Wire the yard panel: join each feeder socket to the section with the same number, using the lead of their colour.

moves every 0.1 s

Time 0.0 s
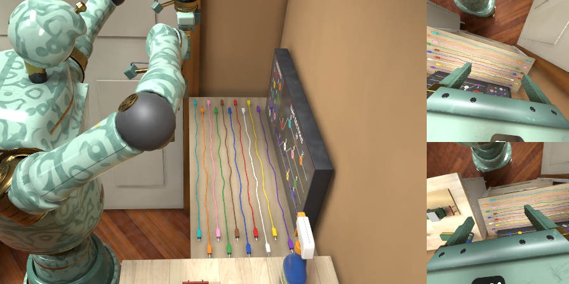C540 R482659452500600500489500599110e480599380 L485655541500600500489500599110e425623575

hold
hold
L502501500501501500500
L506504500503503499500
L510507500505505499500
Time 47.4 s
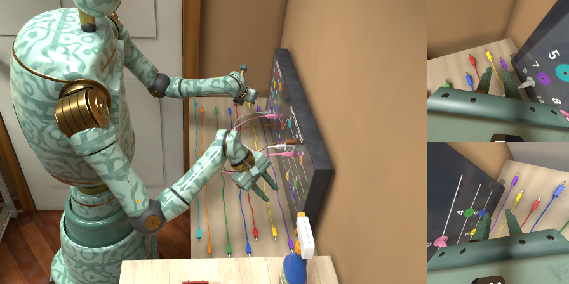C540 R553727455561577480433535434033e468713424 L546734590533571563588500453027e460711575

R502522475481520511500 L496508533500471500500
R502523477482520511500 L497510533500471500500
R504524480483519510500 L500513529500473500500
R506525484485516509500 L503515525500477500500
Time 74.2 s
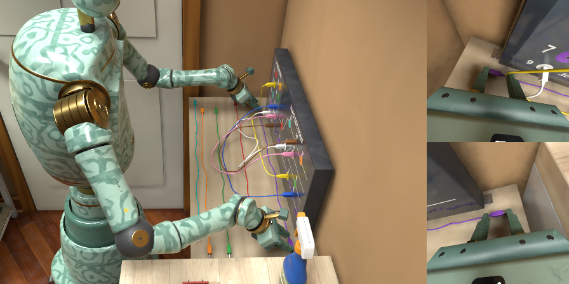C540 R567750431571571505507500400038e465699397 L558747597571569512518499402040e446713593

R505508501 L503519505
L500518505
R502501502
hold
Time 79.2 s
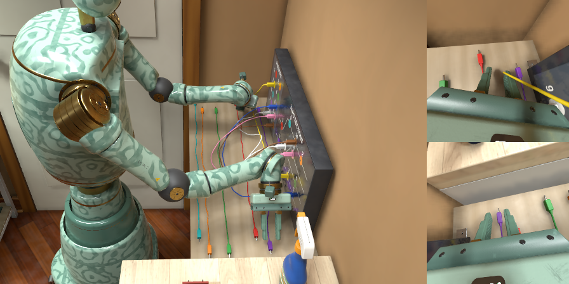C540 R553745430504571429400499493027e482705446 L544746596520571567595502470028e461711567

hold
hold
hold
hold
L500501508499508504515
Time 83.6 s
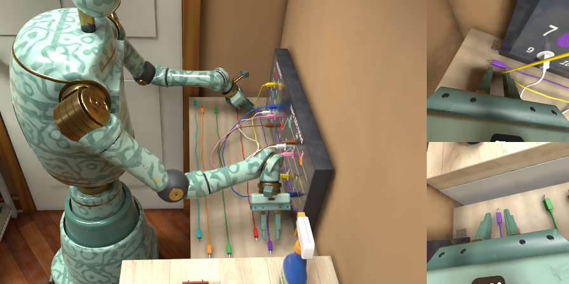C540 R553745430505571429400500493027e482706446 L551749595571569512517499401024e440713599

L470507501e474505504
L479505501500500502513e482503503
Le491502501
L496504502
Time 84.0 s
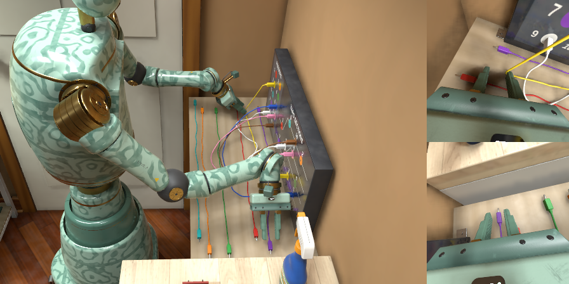C540 R553745430505571429400500493027e482706446 L543750595570570511517499401037e432715600

L498503501501499501500
hold
hold
L498503502
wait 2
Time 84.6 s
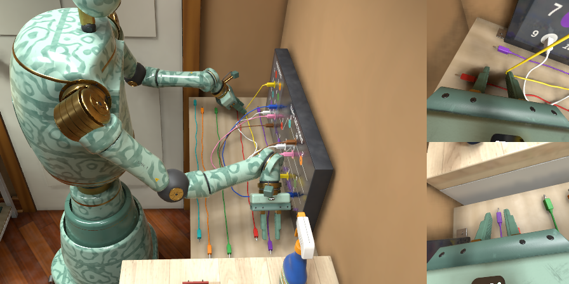C540 R553745430505571429400500493027e482706446 L543750595571570512518499402037e432715600

L496491502499500503490
L494480501498498506500
L494477501496491511500
L494478500494484515500
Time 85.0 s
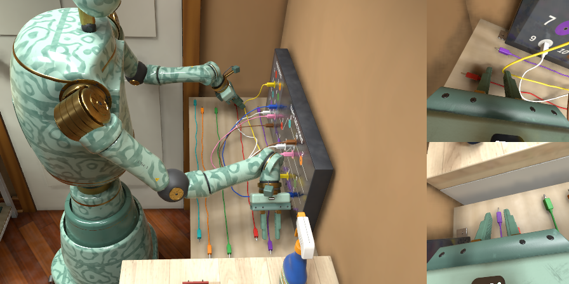C540 R553745430505571429400500493027e482706446 L541745595564576513523498403027e435714600

L494481500497477512500
L495486500502473508500
L498494501505471503500
L502502501506471500500
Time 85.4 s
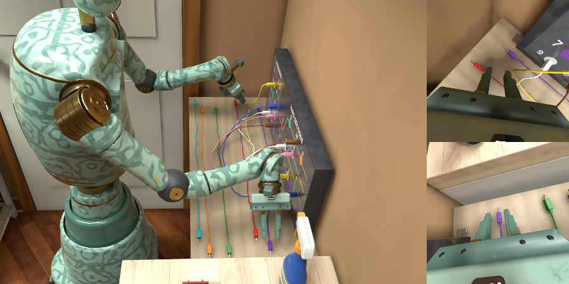C540 R553745430505571429400500493027e482706446 L539739596546583532555502417027e446716587

L504506501507471498500
L504506501508472496500
L503506500508472495500
L503506499507472494500
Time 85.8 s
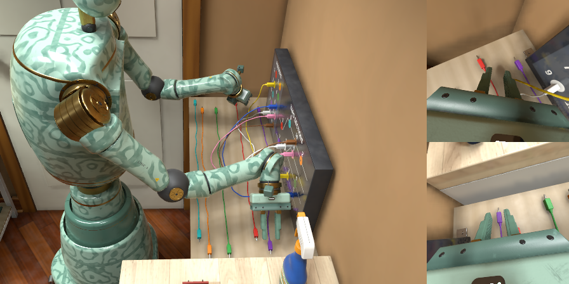C540 R553745430505571429400500493027e482706446 L541742596531576556584505446027e454715575

L504507499506477494500
L505509500505482495500
L503506500503490497500
hold
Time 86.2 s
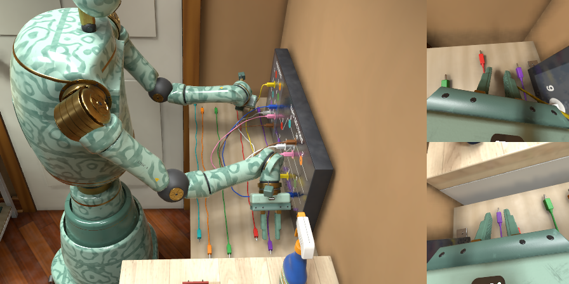C540 R553745430505571429400500493027e482706446 L543745596519571568596502471027e461711568

hold
hold
L502499500497510502515
L504497500495519505500
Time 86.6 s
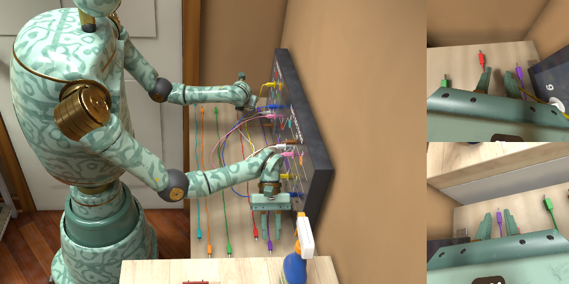C540 R553745430505571429400500493027e482706446 L544745596522572566594502466042e460712569

R499499500 L504497501494524507500
L504497501494525506500
L504498500494525505500
L504498500493525504500
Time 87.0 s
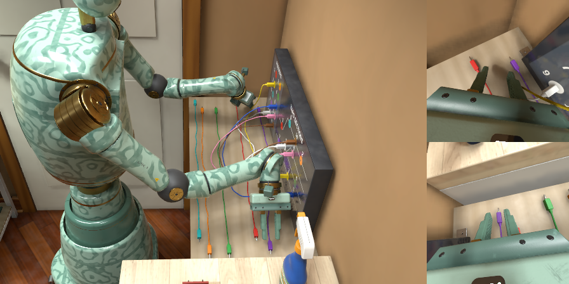C540 R553745430505571429400500493027e482706446 L545744596536579550576506435042e455714579

L505497500493526502500
L505497500494525501500
L506498500494525499500
L508498500495525497500
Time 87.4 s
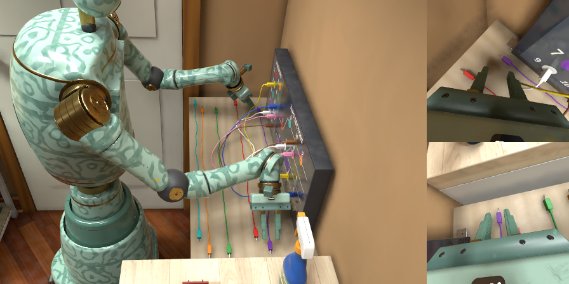C540 R553745430505571429400500493027e482706446 L548743596549583527547500412042e450712591

L509498500499524493500
L510499500502522489500e483496522
L511502500504515488500
R500499499 L512503501505508489500
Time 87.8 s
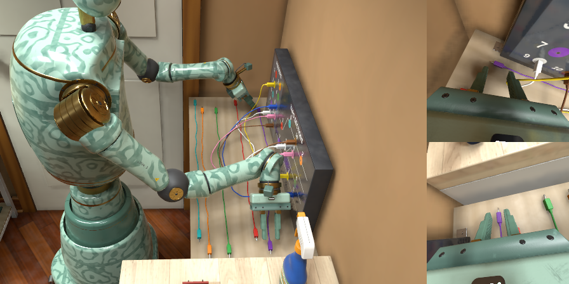C540 R553745430505571429400500493027e482706446 L552743596565575511519498402042e445710600

L508503501503503493500
R500500499501499500500
hold
R499499500500500500500
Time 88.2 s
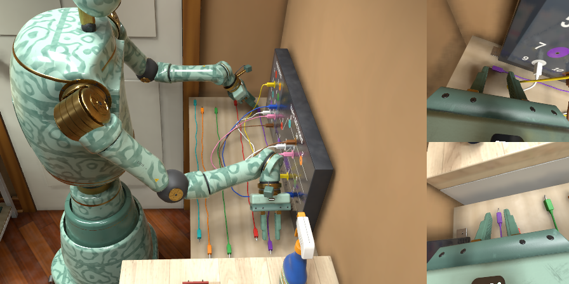C540 R553745430505571430400500492027e482706445 L554744596570571511516499401042e444711600

hold
hold
Le499505491
Le499509483
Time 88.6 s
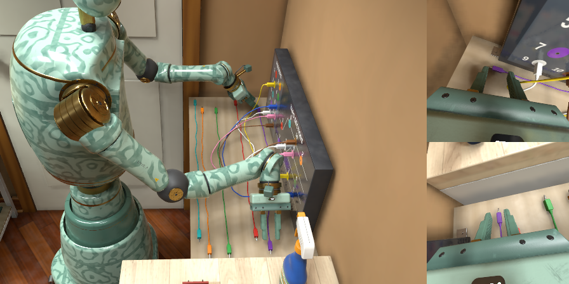C540 R553744430505571430400500493027e482706445 L554744596570571511517499401042e444711599

Le499509483
hold
hold
hold
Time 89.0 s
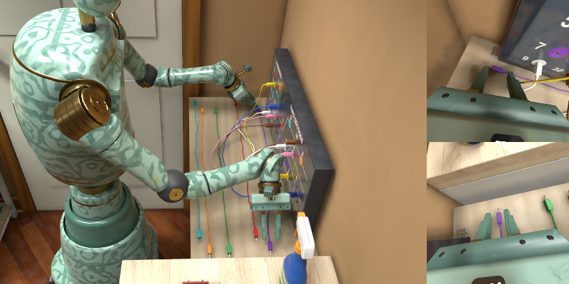C540 R553744430505571430400500493027e482706445 L554744596570571511517499401042e444713595

L504505500501500500496
L508511501
L509514501
L508513502
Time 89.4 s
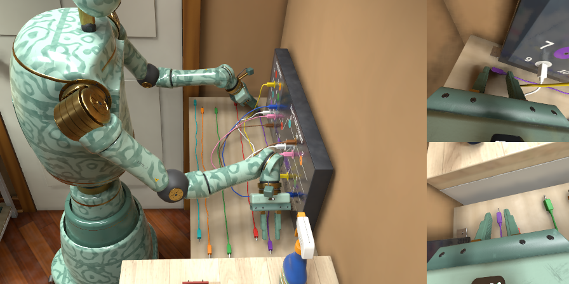C540 R553745430505571430400500493027e482706445 L557748596570571512517500401038e446713594

L505510501
L503508500
hold
hold
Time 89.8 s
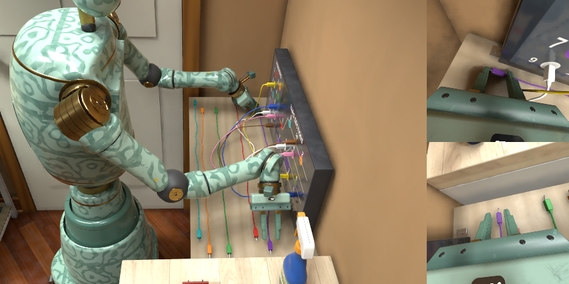C540 R553744430505571430400500493027e482706445 L559751596570571512516500401038e448712594

R500500500 L500501501500500500485
hold
hold
hold
L498500500500499500493
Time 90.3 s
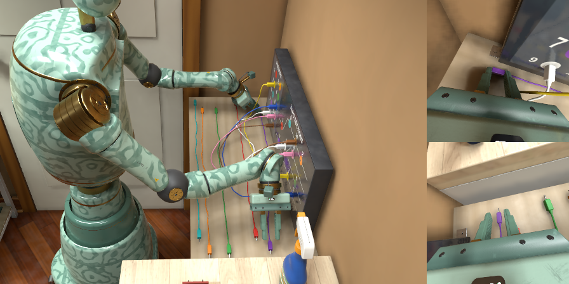C540 R553745430505571430400500493027e482706445 L559751597570571511516500401027e448712594

L492500500500499500504
L484499499e485507500
L474499498e476509502
L469499497e470509504
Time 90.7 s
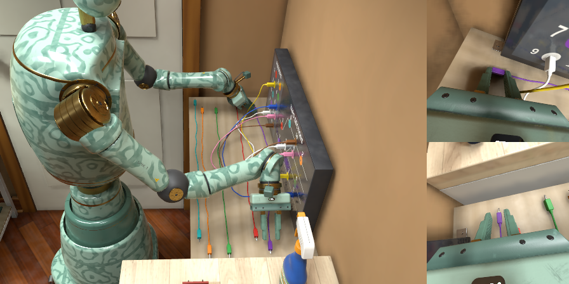C540 R553745430505571430400500493027e482706445 L552751596570571512517500401027e441715594

L471500498501500500500e472507504
L477501498501500500510e477505503
L486501499500500500509e487502502
Le495501501
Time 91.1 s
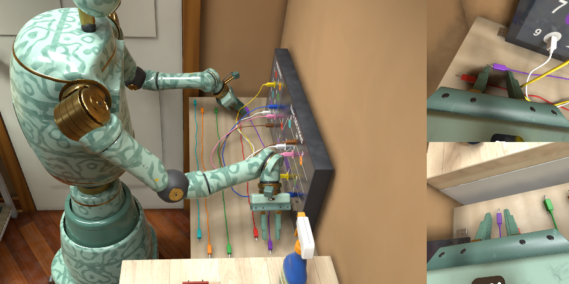C540 R553745430505571430400500493027e482706445 L542752596570570512517500401036e432717596

hold
hold
L500499500
hold
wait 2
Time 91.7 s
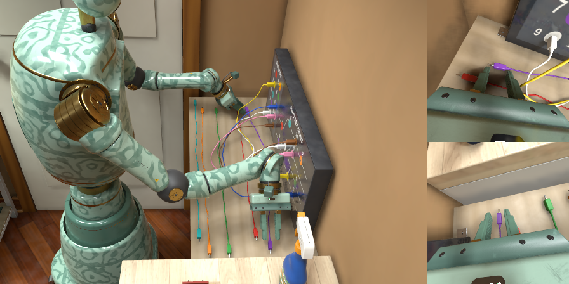C540 R553745430505571430400500493027e482707445 L542751596570570512517500401036e432717596

L498489500500500501491
L496479500498500504500
L496478500494496511500
L496483499491492518500
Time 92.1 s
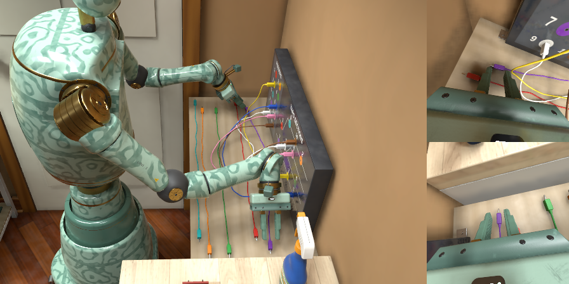C540 R553744430505571430400500493027e482706445 L541744596562578511521497402027e435716597

L495484499493486518500e535497480
L495485499498480515500
L496488499503475509500
L499492500506474504500
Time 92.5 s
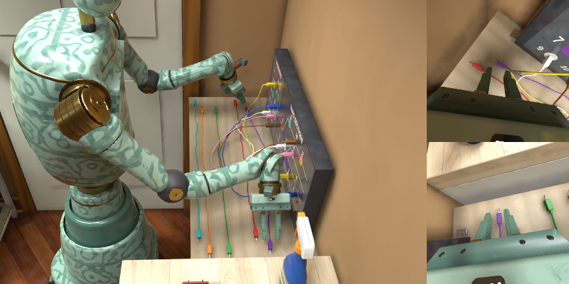C540 R553745430505571430400500493027e482706445 L540739596542588524548501413027e447715587

L502498500508474500500
L504503500510474497500
L504506500510474495500
L504506500510475493500
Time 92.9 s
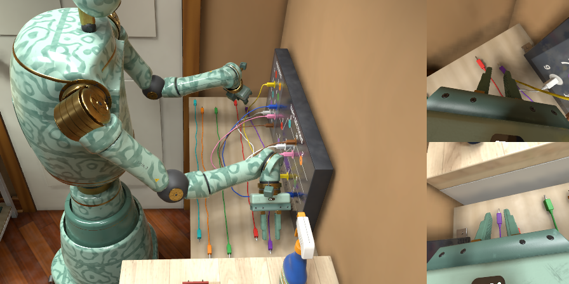C540 R553745430505571430400500493027e482706446 L541741596532581549578507437027e453715577

L504505500509475492500
L503505499508477491500
L504506500507480492500
L504508500505485493500
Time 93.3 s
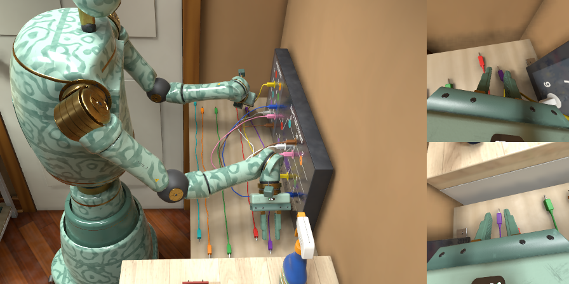C540 R553745430505571430400500493027e482706445 L543743596523572566594502465027e459712570

L503506500503492496500
hold
hold
hold
L505505501499500500503
